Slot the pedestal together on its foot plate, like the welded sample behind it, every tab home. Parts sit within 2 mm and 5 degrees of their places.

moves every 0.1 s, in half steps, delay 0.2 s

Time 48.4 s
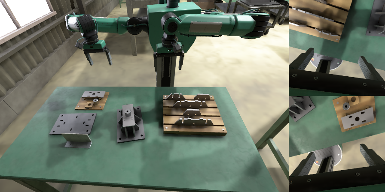C543 R432607437508600499403508523110e380571515 L523604412500600501400500498110e615561423

R514522484504520494500
R520520481504518496500e501554462
R523520479504518498500e504546455 Le496498500
R528516477502516499500e505534453
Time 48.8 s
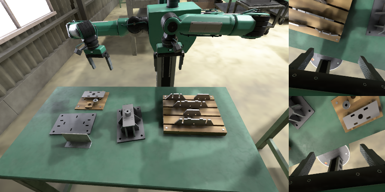C543 R434612433513599500408512538110e380581511 L523604412500600500400500498110e615561423

R534510474503516501500e508530445
R534508474504514503500e512524440
R534504474502512504500e512518444
R532502475501510506500e513510446
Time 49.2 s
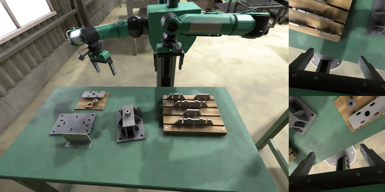C543 R440616428513599501414511550110e381589501 L523604412500600500400500498110e615560423

R531498477501510506500e514504448
R530496480499510507500e514500453
R529494481499508507500e515494454
R525492483499506507500e513490460
